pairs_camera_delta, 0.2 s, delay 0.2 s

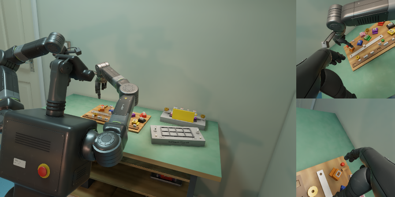R -328 -29 1313, -9 94 34, -32 -35 88, 94, tips 15 -8 124, 24 98 126, 6 102 125, -10 40 66, -21 39 60. L -377 -89 1020, -9 94 34, -29 30 -91, 96, tips 15 12 123, 21 -106 124, 4 -106 125, -13 -107 122, -28 -104 102. Base. Camera 598, 9 -94 -34

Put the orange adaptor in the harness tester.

R: position x=+7 y=+20 z=+48 rotation rx=-0.6 ry=+4.1 rz=+1.5 grip=-36 thumb thumb_x=+0 thumb_y=+21 thumb_z=+0 index index_x=+0 index_y=-19 index_z=+0 middle middle_x=+0 middle_y=-20 middle_z=+0 ring ring_x=+0 ring_y=+0 ring_z=+0 little little_x=+0 little_y=+0 little_z=+0 | L: position x=+0 y=+0 z=+0 | base forward=+0 left=+0 turn_left=+0.0
